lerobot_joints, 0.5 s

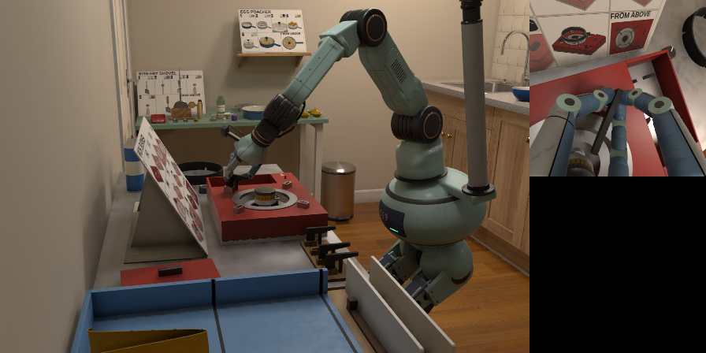R joints -17 24 98 121 -48 19, 568 22 116, 40 -49 -77, -78 -63 0, 2, tips 0 -12 146, 6 4 145, -5 5 144. Torso joints 180. Base. Camera 917 1371 535, -30 -91 -29, -95 31 0
{"j1.pos": -16.9, "j2.pos": 24.1, "j3.pos": 97.5, "j4.pos": 121.3, "j5.pos": -47.6, "j6.pos": 18.8, "grip.pos": 1, "thumb_x.pos": 0.0, "thumb_y.pos": -12.2, "thumb_z.pos": 146.3, "index_x.pos": 5.7, "index_y.pos": 4.5, "index_z.pos": 145.4, "middle_x.pos": -4.9, "middle_y.pos": 5.0, "middle_z.pos": 144.3, "t1.pos": 180.0, "forward.pos": 0.0, "left.pos": 0.0, "turn_left.pos": 0.0}

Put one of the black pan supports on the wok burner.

{"j1.pos": -16.8, "j2.pos": 24.9, "j3.pos": 98.0, "j4.pos": 120.3, "j5.pos": -46.9, "j6.pos": 20.1, "grip.pos": 10, "thumb_x.pos": -1.0, "thumb_y.pos": 9.8, "thumb_z.pos": 132.3, "index_x.pos": -11.3, "index_y.pos": -13.5, "index_z.pos": 129.4, "middle_x.pos": 15.3, "middle_y.pos": -8.9, "middle_z.pos": 127.5, "t1.pos": 180.0, "forward.pos": 0.0, "left.pos": -0.1, "turn_left.pos": 0.0}
